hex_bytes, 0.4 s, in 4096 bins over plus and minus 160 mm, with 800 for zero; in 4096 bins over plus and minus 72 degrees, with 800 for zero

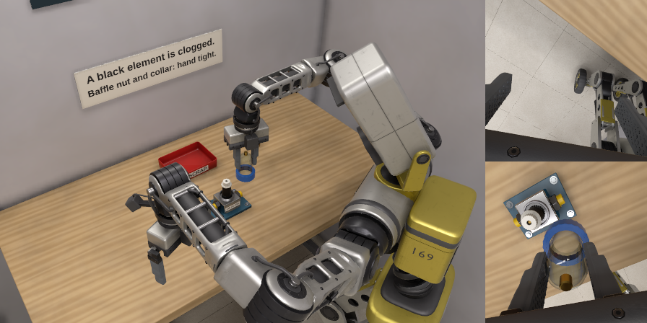R 13 861 1013, -1 100 0, 93 1 37, 37. L -126 792 627, 0 100 0, 53 0 85, 110. Base. Camera 1047, 0 65 76, 100 -1 0

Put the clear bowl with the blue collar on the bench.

6C4AAAB827FA7FBD0FB6F800800800800800800000800800800
